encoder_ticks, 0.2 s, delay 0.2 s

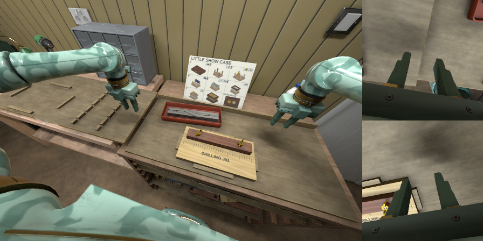R joints 96 44 -91 86 123 -107 76, 543 -265 149, 0 0 -100, 1 -100 0, 38. L joints 106 67 -102 110 123 -101 73, 445 344 153, 1 -1 -100, 0 -100 1, 38. Torso joints 332. Base. Head 17 50. Camera 142 22 524, 61 19 -77, 29 -96 0
3141,2548,1013,3028,3451,833,2911,38,3250,2810,884,3297,3448,895,2884,38,332,0,0,2048,2242,2617

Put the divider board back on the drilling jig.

3142,2547,1013,3028,3451,832,2912,38,3249,2811,885,3296,3448,895,2882,38,332,0,70,2049,2242,2617
